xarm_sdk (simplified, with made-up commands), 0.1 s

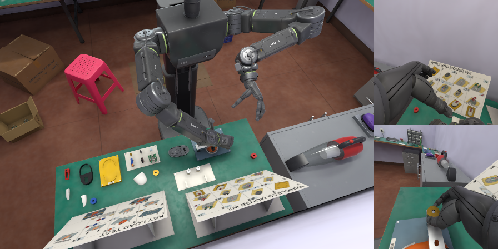R 463 27 83, -40 29 -87, 59 81 0, 13, tips 13 21 104, 14 56 106, 5 38 53, -9 36 47, -18 35 43. L 502 36 370, 42 -62 -66, -85 -53 -5, 81, tips 13 10 103, 18 -89 104, 3 -89 105, -11 -90 102, -24 -88 86. Base. Camera 823 -335 1028, -46 19 -87, 37 93 0
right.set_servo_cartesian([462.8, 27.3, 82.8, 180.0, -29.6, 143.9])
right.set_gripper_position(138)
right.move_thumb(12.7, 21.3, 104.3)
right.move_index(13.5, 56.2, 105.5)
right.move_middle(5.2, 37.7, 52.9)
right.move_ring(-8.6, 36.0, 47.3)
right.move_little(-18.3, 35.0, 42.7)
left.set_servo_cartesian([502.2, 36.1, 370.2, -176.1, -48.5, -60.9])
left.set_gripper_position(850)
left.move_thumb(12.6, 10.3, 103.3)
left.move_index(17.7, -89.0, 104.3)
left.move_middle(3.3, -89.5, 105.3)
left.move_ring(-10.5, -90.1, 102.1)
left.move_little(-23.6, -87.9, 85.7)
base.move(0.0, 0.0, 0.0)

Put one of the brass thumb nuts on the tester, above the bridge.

right.set_servo_cartesian([462.5, 27.4, 82.6, 180.0, -29.6, 144.0])
right.set_gripper_position(195)
right.move_thumb(12.5, 17.3, 104.7)
right.move_index(13.3, 60.0, 105.8)
right.move_middle(5.2, 37.2, 53.3)
right.move_ring(-8.7, 36.2, 47.2)
right.move_little(-18.0, 35.0, 42.6)
left.set_servo_cartesian([502.1, 36.4, 370.4, -176.1, -48.5, -60.9])
